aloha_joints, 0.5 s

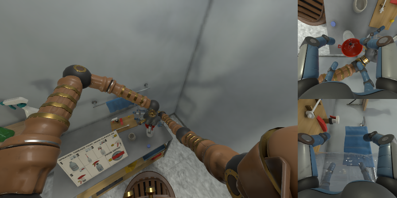R joints 14 31 -41 32 129 -66 -80, 761 34 155, 31 95 -1, 67 -21 71, 138, tips 0 -82 178, 77 1 179, 0 76 179, -79 0 178. L joints 6 93 -123 107 76 -59 -4, 529 -92 265, 10 1 -100, 34 94 4, 109, tips 0 64 178, 64 0 178, 0 -64 178, -64 0 179. Torso joints 574. Base. Camera 117 -13 1038, 67 -9 -74, -14 -99 0
[0.104, 1.631, -2.151, 1.872, 1.331, -1.029, -0.071, 0.56, 0.000, 0.064, 0.178, 0.064, 0.000, 0.178, 0.000, -0.064, 0.178, -0.064, 0.000, 0.179, 0.243, 0.547, -0.722, 0.560, 2.249, -1.151, -1.398, 0.70, 0.000, -0.082, 0.178, 0.077, 0.001, 0.179, 0.000, 0.076, 0.179, -0.079, 0.000, 0.178, 0.574, 0.000, 0.000, 0.000]

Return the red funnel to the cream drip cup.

[0.135, 1.634, -2.123, 1.771, 1.513, -1.016, -0.506, 0.56, 0.000, 0.064, 0.178, 0.065, 0.000, 0.178, 0.000, -0.064, 0.178, -0.064, 0.000, 0.179, 0.358, 0.501, -0.743, 0.650, 2.173, -1.183, -1.348, 0.79, 0.000, -0.087, 0.179, 0.087, 0.000, 0.179, 0.000, 0.088, 0.179, -0.088, 0.000, 0.179, 0.575, 0.000, 0.000, 0.000]
